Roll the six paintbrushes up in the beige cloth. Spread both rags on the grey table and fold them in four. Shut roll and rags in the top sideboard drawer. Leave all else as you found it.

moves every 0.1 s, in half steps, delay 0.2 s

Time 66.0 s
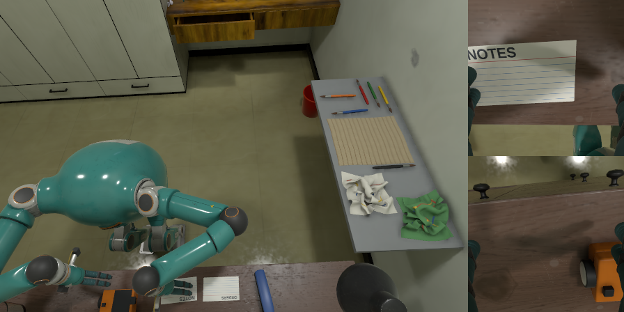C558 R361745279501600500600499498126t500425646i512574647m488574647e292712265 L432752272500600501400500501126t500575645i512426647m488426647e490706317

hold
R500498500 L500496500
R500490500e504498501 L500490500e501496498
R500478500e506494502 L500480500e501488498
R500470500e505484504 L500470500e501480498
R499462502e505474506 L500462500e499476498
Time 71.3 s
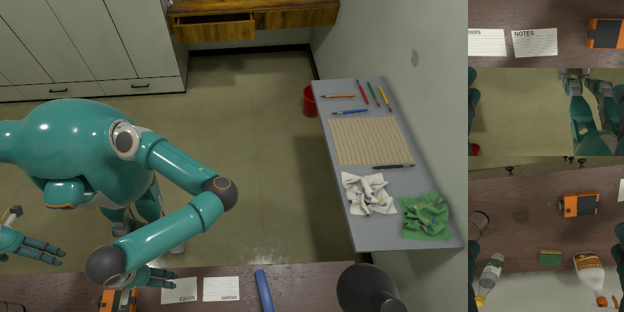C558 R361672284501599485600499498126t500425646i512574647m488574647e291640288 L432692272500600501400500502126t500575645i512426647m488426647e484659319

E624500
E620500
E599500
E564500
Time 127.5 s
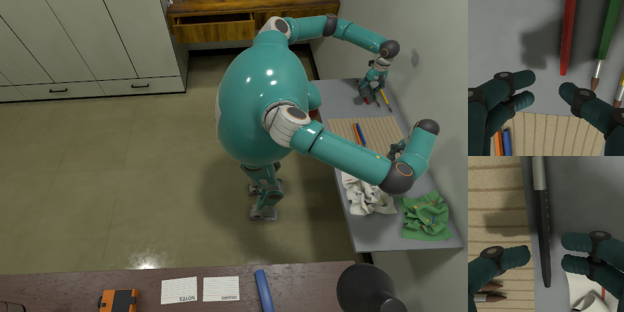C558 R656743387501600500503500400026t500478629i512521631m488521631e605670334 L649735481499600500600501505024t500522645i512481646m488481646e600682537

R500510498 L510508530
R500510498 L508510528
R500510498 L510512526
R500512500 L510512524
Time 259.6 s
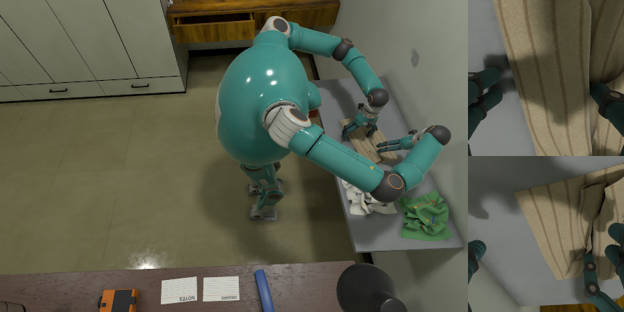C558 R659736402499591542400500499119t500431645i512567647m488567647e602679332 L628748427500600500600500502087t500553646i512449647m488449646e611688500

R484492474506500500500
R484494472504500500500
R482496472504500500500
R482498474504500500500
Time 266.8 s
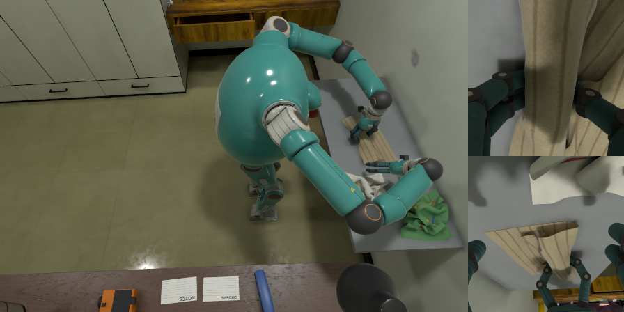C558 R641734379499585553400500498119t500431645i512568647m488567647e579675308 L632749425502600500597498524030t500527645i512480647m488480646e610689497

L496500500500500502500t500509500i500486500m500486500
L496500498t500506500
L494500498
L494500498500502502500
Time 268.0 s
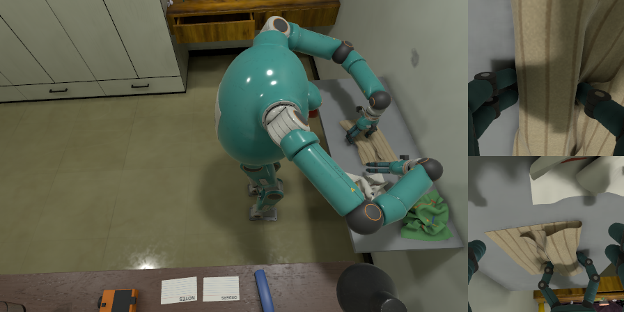C558 R641734379499585553400500498119t500431645i512568647m488567647e579675308 L630749425501600500597499523055t500537645i512465647m488465647e610690497

L498500498
L494498498
L494496498
L494494500500500502500t500500501
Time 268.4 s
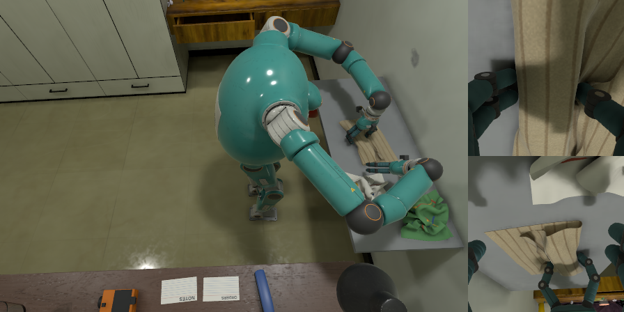C558 R641734379499585553400500498119t500431645i512568647m488567647e579675308 L630749425501600500597499523055t500537645i512465647m488465647e610690497

L494494498
L494494498
L492494498t500500499
L492494498t500499499
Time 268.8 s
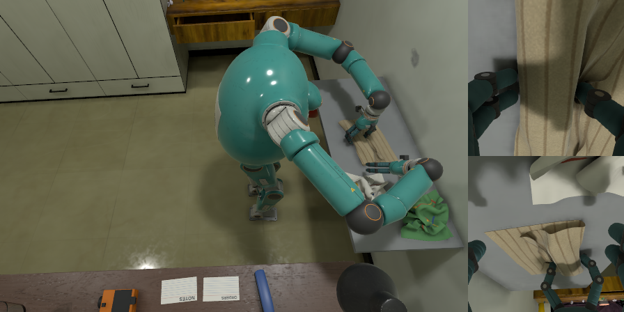C558 R641734379499585553400500498119t500431645i512568647m488567647e579675308 L628748424500600500597500523056t500537646i512464647m488465647e610689497

L492494498
L492496498
L492496498
L490496498
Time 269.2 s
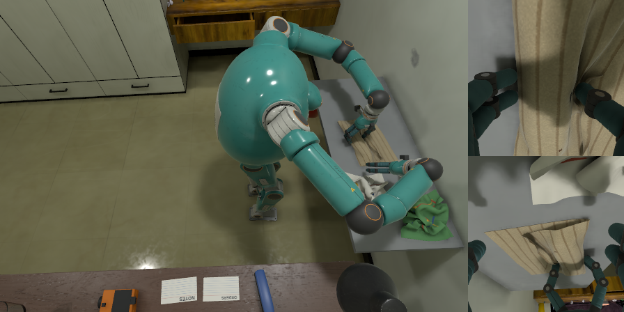C558 R641734379499585553400500498119t500431645i512568647m488567647e579675308 L626746424500600500597500523055t500537645i512464647m488465647e610689497

L490496498
L490496498
L490496498
L490496498
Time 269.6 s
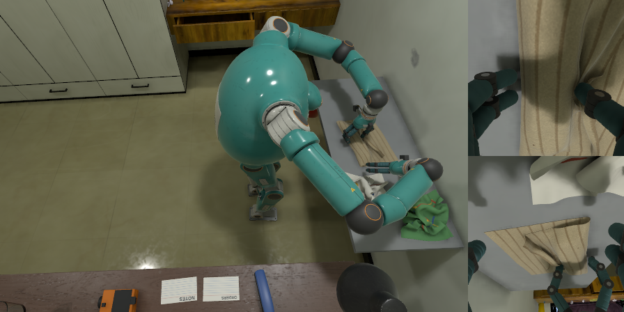C558 R641734379499585553400500498119t500431645i512568647m488567647e579675308 L625746423500600500597500523055t500537645i512464647m488465647e610689497

L490496498
L490498498
L490498498
L488500498
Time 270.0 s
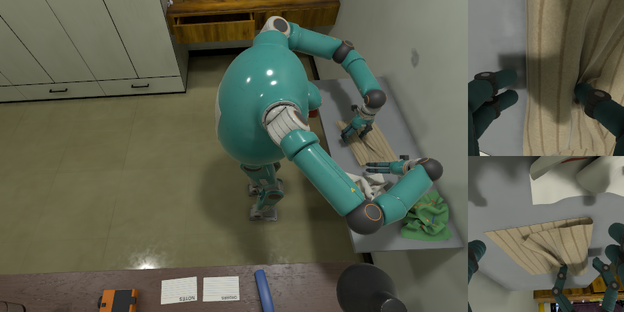C558 R641734379499585553400500498119t500431645i512568647m488567647e579675308 L622745423500600500597500523055t500537645i512464647m488465647e610689497

L488500496
L488500496
L490500498
L490500498
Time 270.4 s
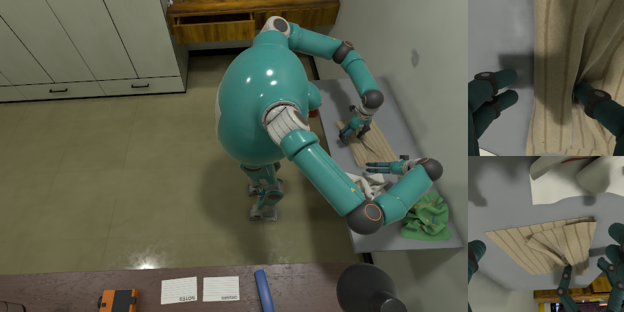C558 R641734379499585553400500498119t500431645i512568647m488567647e579675308 L620745422500600500597500523055t500537645i512464647m488465647e610689497

L488500498
L488500498
L488500498
L490500498
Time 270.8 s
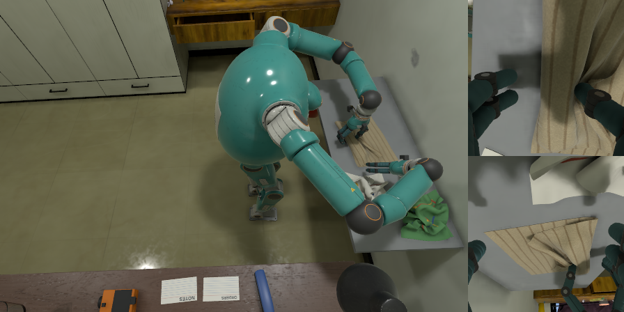C558 R641734379499585553400500498119t500431645i512568647m488567647e579675308 L617744422500600500597500523055t500537645i512464647m488465647e610690496

L490500498
L488500496
L488500496
L488502498
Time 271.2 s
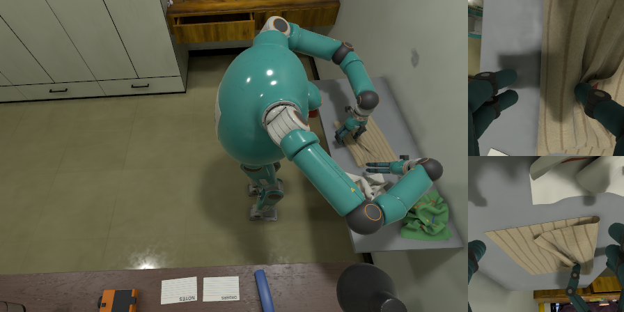C558 R641734379499585553400500498119t500431645i512568647m488567647e579675308 L615744421500600500597500523055t500537645i512464647m488465647e610690496

L490502498
L490500498
L490500498
L490502498
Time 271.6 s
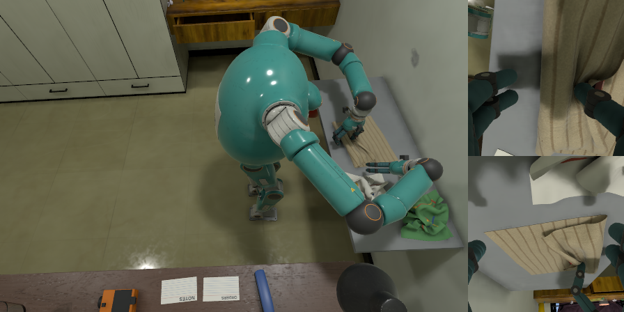C558 R641734379499585553400500498119t500431645i512568647m488567647e579675308 L613745420500600500597500523055t500537645i512464647m488465647e610691495

L490502498
L490502498
L490502498
L492500498
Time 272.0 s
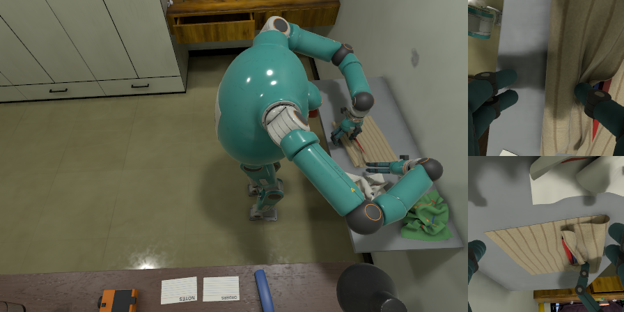C558 R641734379499585553400500498119t500431645i512568647m488567647e579675308 L611745420500600500597500523055t500537645i512464647m488465647e610691495

L492500498
L492502498
L492502498
L492500498
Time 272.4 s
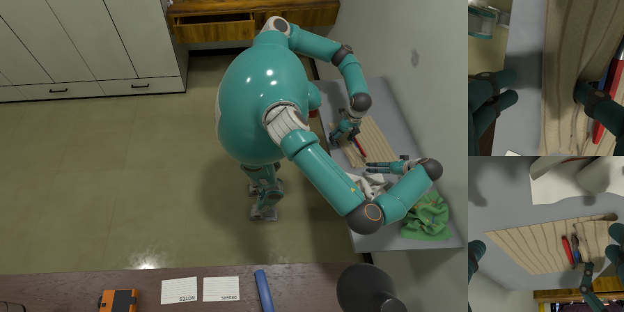C558 R641734379499585553400500498119t500431645i512568647m488567647e579675308 L609745419500600500597500523055t500537645i512464647m488465647e610692494

L492500498
hold
hold
hold
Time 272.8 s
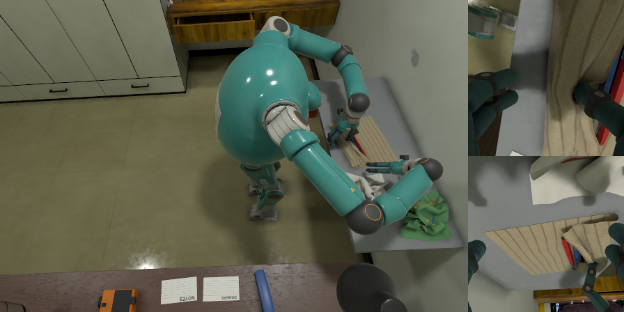C558 R641734379499585553400500498119t500431645i512568647m488567647e579675308 L607745419500600500597500523055t500537645i512464647m488465647e609692494

L508488502
L514474504
L516468504
L514468504
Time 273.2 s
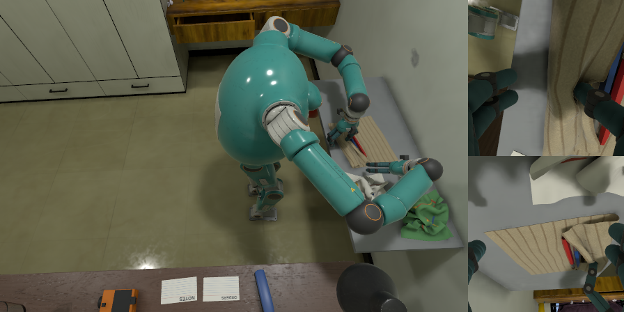C558 R641734379499585553400500498119t500431645i512568647m488567647e579675308 L607744419500600500597500523055t500537645i512464647m488465647e610692494

L514466506
L510468510498500500500
L508472518496500500500e508476524
L506476526496500498500e507468536
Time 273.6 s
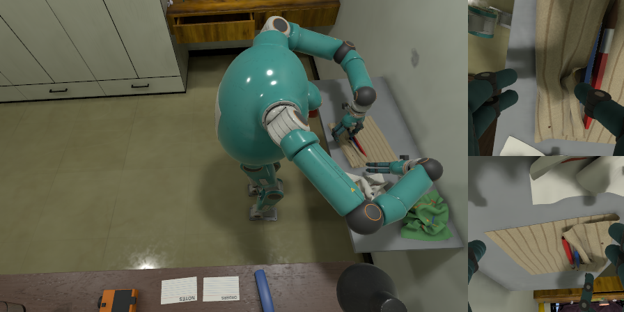C558 R641734379499585553400500498119t500431645i512568647m488567647e579675308 L610737420500600500597500523055t500537645i512464647m488465647e611687495

L503484536494500498500e501478548
L501490542492500498500
L501494546490500498500
L501492548490500498500
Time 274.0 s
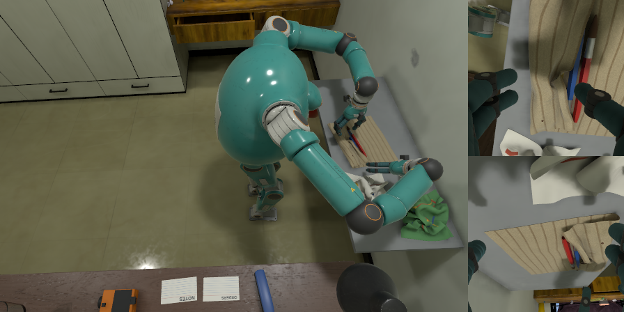C558 R642734379499585553400500498119t500431645i512568647m488567647e579675308 L612732426501600496597500523055t500537645i512464647m488465647e612682502

L501492548492500498500
L501494546492500498500
L501494546490500498500
L501492544490500498500
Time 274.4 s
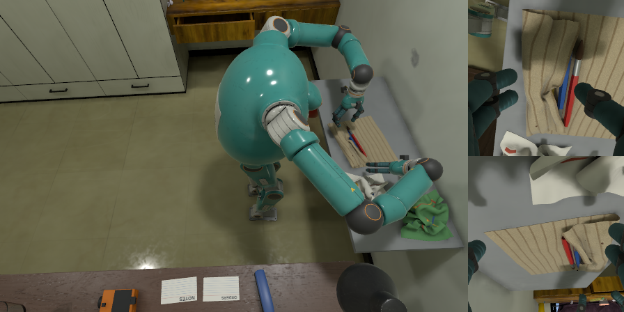C558 R641734379499585553400500498119t500431645i512568647m488567647e579675308 L612730436503599489597500523055t500537645i512464647m488465647e609683516

L501494544492500498500
L501494542492500498500
L501494540494500498500
L501494538494498498500
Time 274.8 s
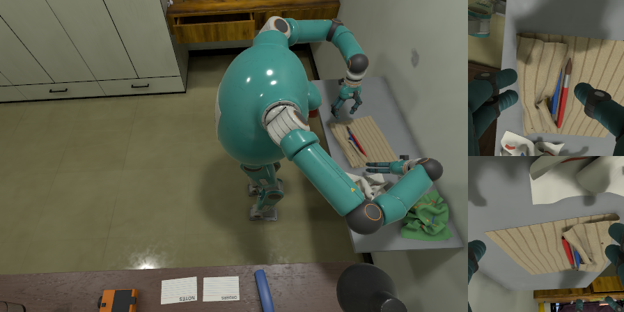C558 R641734379499585553400500498119t500431645i512568647m488567647e579675308 L612728445504598482597500523055t500537645i512464647m488465647e604683530

L501494536492500500500
L499496532494500500500
L500498518
hold
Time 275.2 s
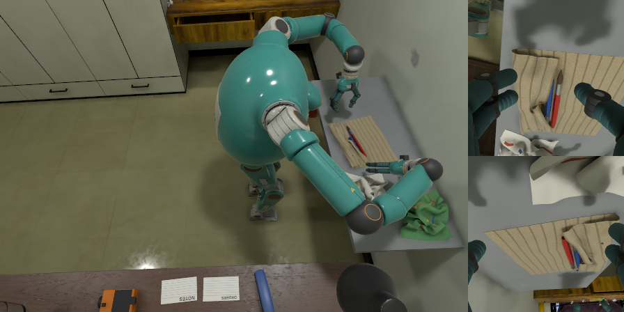C558 R641734379499585553400500498119t500431645i512568647m488567647e579675308 L613727454505597476597500524055t500537645i512464647m488465647e598683541

hold
hold
hold
L502504484502500500500t500492500i500509500m500508500
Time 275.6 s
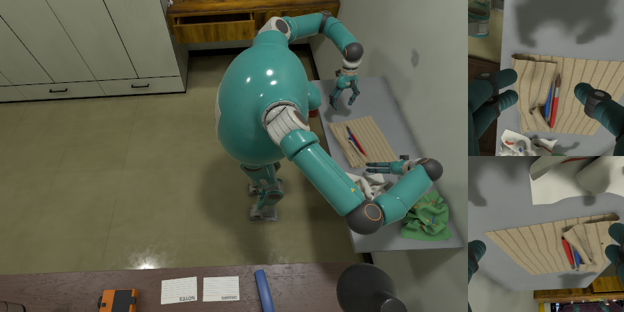C558 R641734379499585553400500498119t500431645i512568647m488567647e579675308 L613727456506597475597500524055t500537645i512464647m488465646e596682543

L505506466506500502500t500498500i500502500m500501500
L507508458508500502500t500495499i500505499m500504499
L509508454510500502500t500495500i500506500m500505500
L507510452510500502500t500496500i500505500m500505500
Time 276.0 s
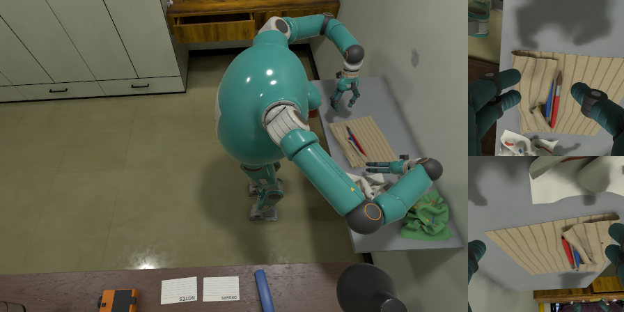C558 R641734379499585553400500498119t500431645i512568647m488567647e579675308 L613728453505597477597501524047t500532645i512469647m488468647e599683539

L507510450510500502500t500496500i500504500m500504500
L507512448510500502500t500499500i500501500m500501500
L507512446510500502500t500496499i500504499m500503499
L507510448512500502500t500499500i500501500m500501500
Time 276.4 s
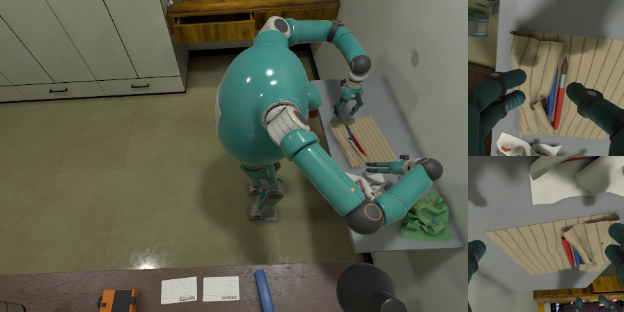C558 R641734379499585553400500498119t500431645i512568647m488567647e579675308 L615730442503599485597500524038t500528645i512473647m488472646e606683525

L509510448512500502500t500497500i500503500m500503500
L507514450510500502500t500500501i500499501m500501501
L507516454508500502500t500498500i500502500m500501500
L505520460506500502500t500501500i500499500
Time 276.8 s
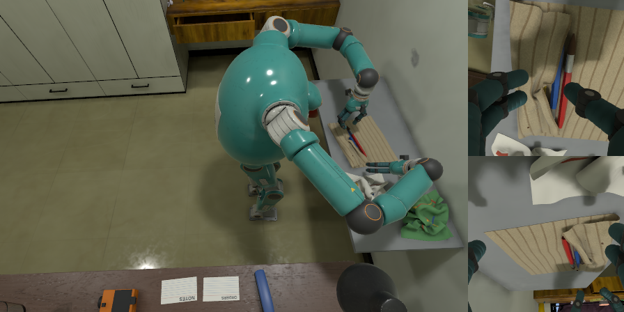C558 R641734379499585553400500498119t500431645i512568647m488567647e579675308 L616732431502600494597500524034t500526645i512475646m488474646e611683509

L505524468504500502500t500501500
L502530476
L500532484
L500520492
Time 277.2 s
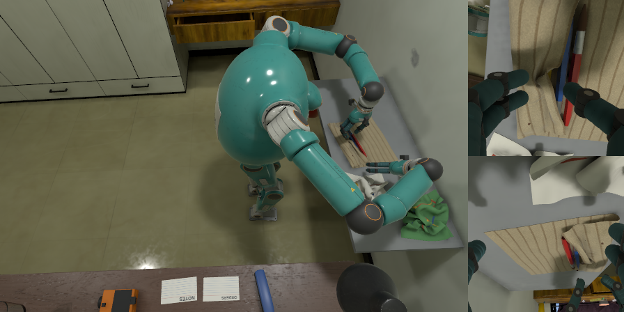C558 R641734379499585553400500498119t500431645i512568647m488567647e579675308 L618737422500600499597500524033t500526645i512475647m488475646e612684498

L500508498
hold
L500500500
hold
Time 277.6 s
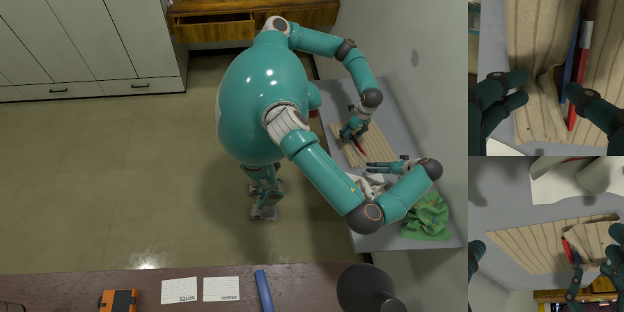C558 R641734379499585553400500498119t500431645i512568647m488567647e579675308 L618741420500600499597500524034t500526645i512475647m488475646e611686496

L500502500
L500508500
L500510500502500500500
L500510500
L500510500
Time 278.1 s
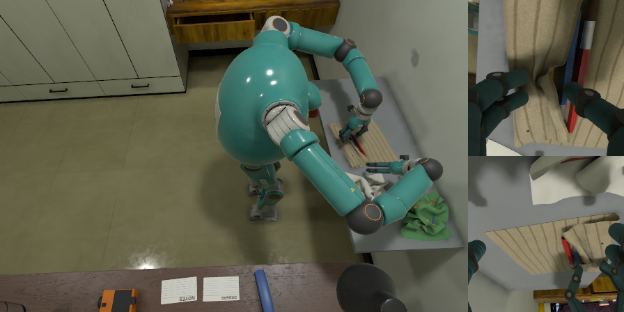C558 R641734379499585553400500498119t500431645i512568647m488567647e579675308 L618742420500600499597500524034t500526645i512475647m488475646e611686496

L500512500
L500510500
L500508500
L500506500
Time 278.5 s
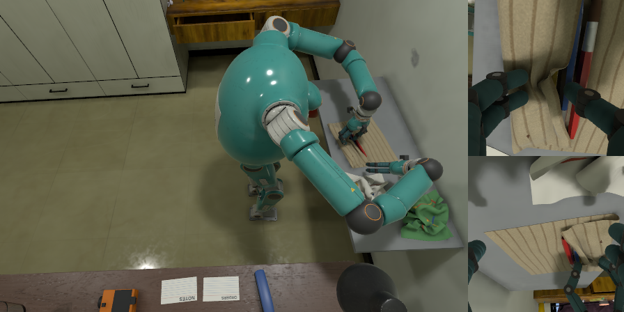C558 R641734379499585553400500498119t500431645i512568647m488567647e579675308 L618745420500600500597500523034t500526645i512475647m488475646e611687495

hold
hold
hold
Lt500496500i500505500m500504500
hold
